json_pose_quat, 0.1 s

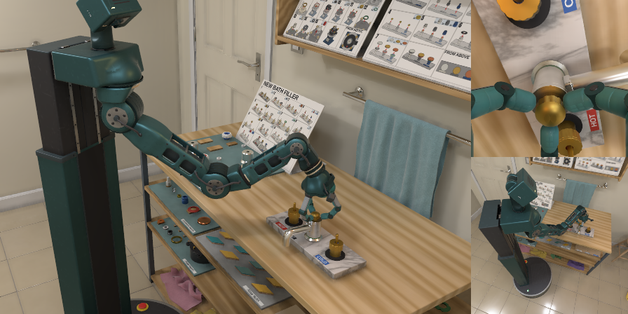R 603 232 94, 0 0 -100, -97 -23 -1, 30, tips 0 -23 136, 20 12 136, -20 12 136. Base. Camera 1005 -1016 899, -43 79 -42, 87 48 1
{"arm": {"position": [0.603, 0.232, 0.094], "rotation": [0.002, -0.783, 0.622, -0.001], "gripper": 0.030, "thumb": [0.000, -0.023, 0.136], "index": [0.020, 0.012, 0.136], "middle": [-0.020, 0.012, 0.136]}, "base": [0.000, 0.000, 0.000]}

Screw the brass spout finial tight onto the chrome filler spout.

{"arm": {"rotation": [0.002, -0.781, 0.624, 0.000], "gripper": 0.025, "thumb": [0.000, -0.018, 0.136], "index": [0.016, 0.010, 0.136], "middle": [-0.016, 0.010, 0.136]}}
